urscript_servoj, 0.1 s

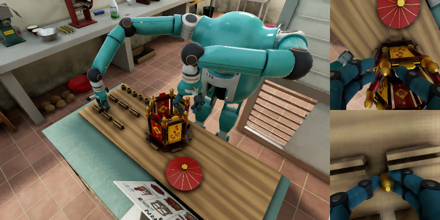R joints 86 75 -110 65 -67 58 -73, 491 -533 39, -1 -6 -100, -26 -96 7, 10, tips 0 -14 145, 12 12 146, -12 15 147. L joints 109 32 -75 79 -77 93 22, 477 -14 270, -1 0 -100, 67 -74 -1, 31, tips 0 25 145, 12 -23 146, -12 -22 147. Torso joints 475. Base. Camera 960 189 776, -60 -39 -70, -52 85 -2
servoj([1.5039, 1.3032, -1.9212, 1.1409, -1.1777, 1.0086, -1.2756]) # right
rq_move(234) # right
set_thumb([0.000, -0.014, 0.145]) # right
set_index([0.012, 0.012, 0.146]) # right
set_middle([-0.012, 0.015, 0.147]) # right
servoj([1.9101, 0.5618, -1.3124, 1.3708, -1.3445, 1.6253, 0.3901]) # left
rq_move(193) # left
set_thumb([0.000, 0.025, 0.145]) # left
set_index([0.012, -0.023, 0.146]) # left
set_middle([-0.012, -0.022, 0.147]) # left
set_torso([0.475])
set_base([0.000, 0.000, 0.0000])

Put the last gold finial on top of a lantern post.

servoj([1.5242, 1.3189, -1.9199, 1.1570, -1.1842, 1.0281, -1.2696]) # right
rq_move(255) # right
set_thumb([0.000, -0.008, 0.142]) # right
set_index([0.012, 0.006, 0.144]) # right
set_middle([-0.012, 0.007, 0.144]) # right
servoj([1.8621, 0.5467, -1.3447, 1.2593, -1.3936, 1.5925, 0.3076]) # left
rq_move(186) # left
set_thumb([0.000, 0.026, 0.145]) # left
set_index([0.012, -0.025, 0.146]) # left
set_middle([-0.012, -0.025, 0.147]) # left
set_base([0.000, 0.000, -0.0001])
